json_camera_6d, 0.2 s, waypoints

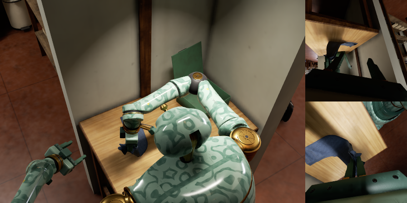R -95 191 1301, -10 71 70, 7 71 -70, 7. L -306 197 1239, 37 -20 91, -72 -68 14, 69. Base. Camera 1221, 1 -68 -74
{"right": {"position": [-0.095, 0.191, 1.301], "rotation": [0.992, 0.020, 0.123, 0.073, 0.708, -0.703], "gripper": 0.007}, "left": {"position": [-0.306, 0.197, 1.239], "rotation": [-0.592, 0.702, 0.395, -0.717, -0.683, 0.140], "gripper": 0.069}, "base": [0.000, 0.000, 0.000]}

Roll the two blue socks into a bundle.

{"right": {"position": [-0.087, 0.162, 1.284], "rotation": [0.965, -0.084, 0.250, 0.238, 0.685, -0.689], "gripper": 0.007}, "left": {"position": [-0.263, 0.179, 1.246], "rotation": [-0.527, 0.695, 0.490, -0.722, -0.670, 0.173], "gripper": 0.069}, "base": [0.000, 0.000, 0.000]}
